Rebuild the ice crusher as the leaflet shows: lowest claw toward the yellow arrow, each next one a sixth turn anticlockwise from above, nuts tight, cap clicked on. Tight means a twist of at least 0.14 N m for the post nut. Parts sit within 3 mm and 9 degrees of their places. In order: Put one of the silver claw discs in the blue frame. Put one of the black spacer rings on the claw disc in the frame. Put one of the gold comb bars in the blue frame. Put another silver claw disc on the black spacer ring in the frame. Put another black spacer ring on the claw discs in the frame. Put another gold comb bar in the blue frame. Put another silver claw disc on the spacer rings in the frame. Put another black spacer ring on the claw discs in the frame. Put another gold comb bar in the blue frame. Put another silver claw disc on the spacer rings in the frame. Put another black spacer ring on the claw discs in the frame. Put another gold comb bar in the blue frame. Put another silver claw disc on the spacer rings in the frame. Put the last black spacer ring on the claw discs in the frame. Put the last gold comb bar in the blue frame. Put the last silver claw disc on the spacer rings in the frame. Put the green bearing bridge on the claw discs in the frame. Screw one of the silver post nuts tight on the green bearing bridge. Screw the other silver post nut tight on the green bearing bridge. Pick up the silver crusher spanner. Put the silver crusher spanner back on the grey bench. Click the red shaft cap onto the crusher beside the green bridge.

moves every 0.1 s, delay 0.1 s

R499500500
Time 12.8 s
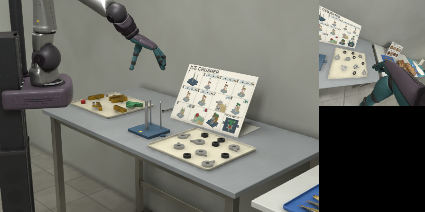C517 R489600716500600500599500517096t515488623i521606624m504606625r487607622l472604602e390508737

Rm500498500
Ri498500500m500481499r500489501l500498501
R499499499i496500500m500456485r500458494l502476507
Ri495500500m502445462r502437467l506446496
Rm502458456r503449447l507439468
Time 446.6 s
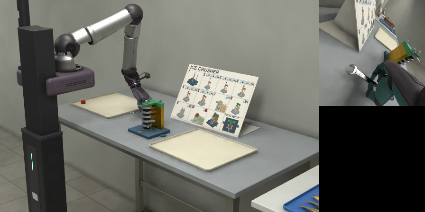C517 R483692858501600499562499422002t517532608i519553607m507544566r490542558l479541552e470563838

hold
Rt500504496m500500499
Ri501495498r500501499l501501499
R499498499
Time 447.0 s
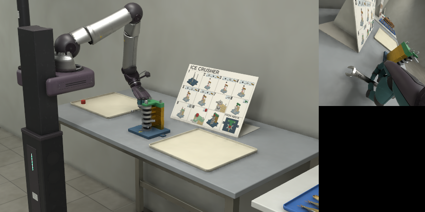C517 R483691858501600499562499422002t517532608i519553608m507545565r490542558l478541553e470563837

R498491499m500500498r500501498l500501498
R497482499500501500500
R495471497502506500500
R493464494504512500500
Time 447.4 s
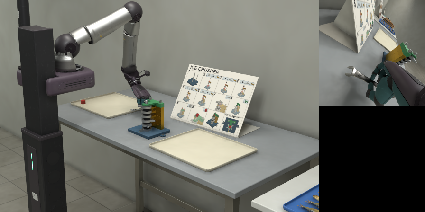C517 R483688858501600499562499421002t517532608i520553608m507545563r490543556l478542551e468559836

R491464490507518499500
R489469486507520499500e495474474
R488476482508521499500
R487481479508522499500
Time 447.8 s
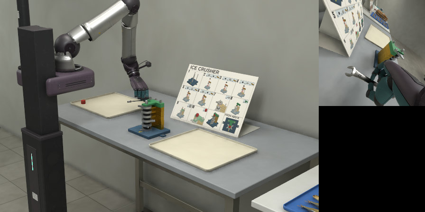C517 R480676855503600506544504410002t517532608i520553608m507544563r490543556l478542551e466549827

R486485478508522499500
R485486477507522499500
R485487477507521500500
R486487477508522500500
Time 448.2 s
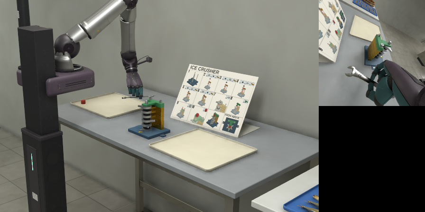C517 R475670848507599515518513403002t517532608i520553608m507544563r490543556l478542551e464542818

R486487477508522499500
R485486477508522499500
R484486476507521499500
R484486475508521499500
